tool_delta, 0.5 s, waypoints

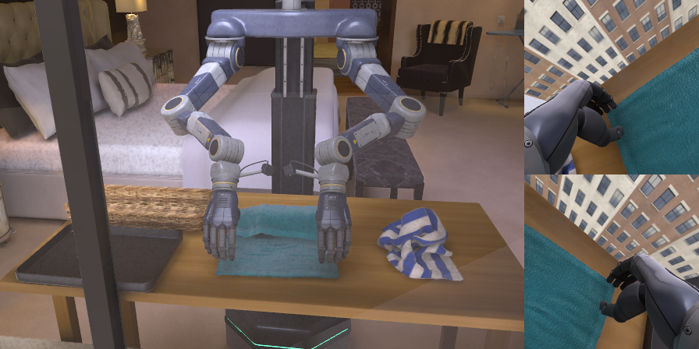R -81 570 983, 0 100 0, -5 0 -100, 35, tips 15 22 124, 21 72 125, 4 71 126, -13 72 121, -28 73 109. L 138 571 968, 0 100 0, 10 0 99, 34, tips 15 -22 124, 21 -71 125, 4 -71 125, -13 -72 122, -27 -74 109. Base. Camera 617, 0 36 93, 100 1 0

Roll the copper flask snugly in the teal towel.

R499505532498500502501t500500500i500501500m500500500r500500501l500500500 L499495532502500497499t500500500i500500499m500500500r500500500l500499499
